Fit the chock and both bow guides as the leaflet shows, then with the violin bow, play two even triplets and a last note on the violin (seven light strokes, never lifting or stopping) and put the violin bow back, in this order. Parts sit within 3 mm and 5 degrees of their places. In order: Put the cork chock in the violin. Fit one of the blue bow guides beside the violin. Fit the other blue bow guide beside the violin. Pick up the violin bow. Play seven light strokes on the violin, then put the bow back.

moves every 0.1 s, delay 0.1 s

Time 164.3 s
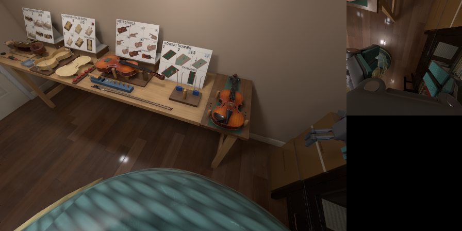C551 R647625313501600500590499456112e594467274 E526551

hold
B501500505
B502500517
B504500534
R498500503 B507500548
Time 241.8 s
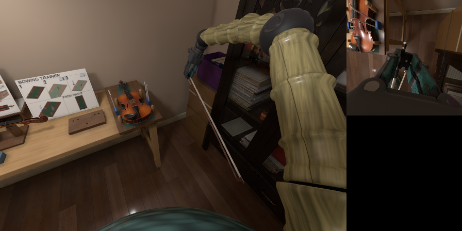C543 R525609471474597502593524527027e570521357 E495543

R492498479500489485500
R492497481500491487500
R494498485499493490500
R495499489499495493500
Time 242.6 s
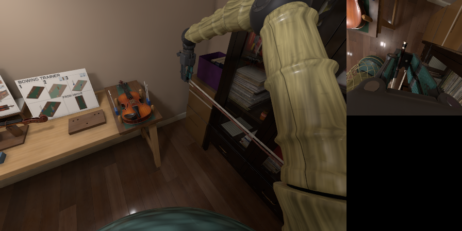C543 R521607460499600500590501544027e560511353 E495543

R500500500
hold
B501500502
B502500506
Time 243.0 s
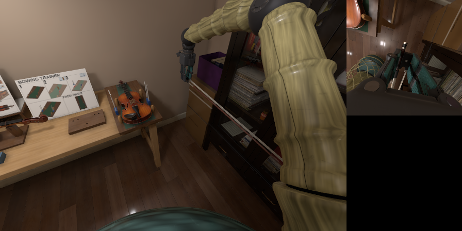C543 R521608460500600500590500544027e559511353 E495543

B504500512
B507500520
B510500527
R497500500 B512500533
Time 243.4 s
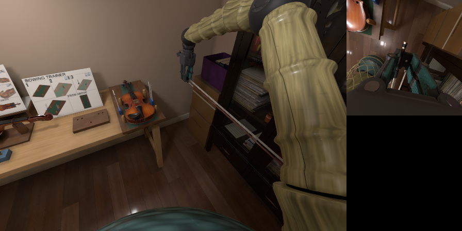C543 R521607460500600500590501544027e558511355 E495543

B514500539
B516501545
R499500500 B518501551
B520501555
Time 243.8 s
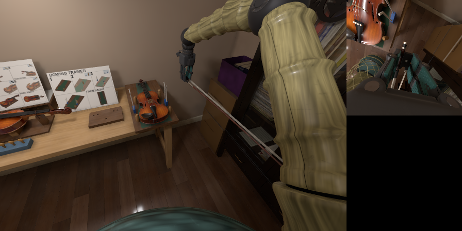C543 R521607460500600500590501544027e559511353 E495543

R499500501 B522501560
R499499500 B524501565
B525502570
R498500500 B526502574
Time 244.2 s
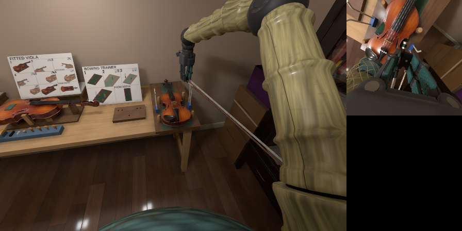C543 R521608460500600500590500544027e555511356 E495543

B527502575
R499499499 B528502577
B529502580
B530502582
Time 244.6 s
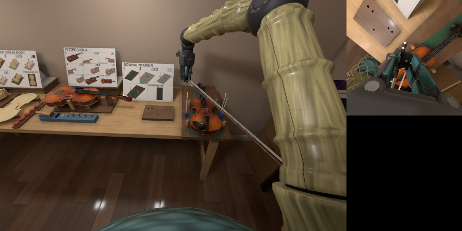C543 R520608460500600500590500544027e559511353 E495543

B530503583
B530503583
B530502581
B530502580
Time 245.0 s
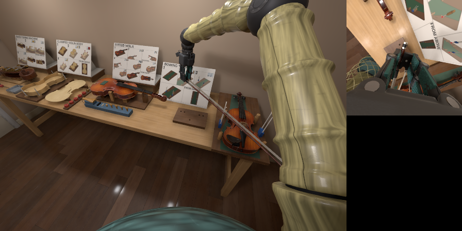C543 R520608460500600499590500544027e559511353 E495543

B530503582
B529503580
B527502575
B526502572
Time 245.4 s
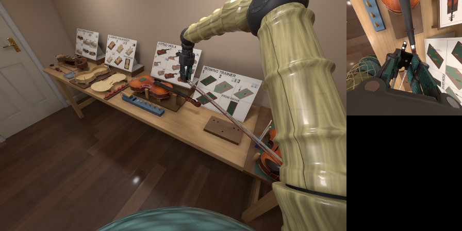C543 R520608460500600499590500544027e559511353 E495543

B525502570
B524502566
B523502562
R500499499 B521502557
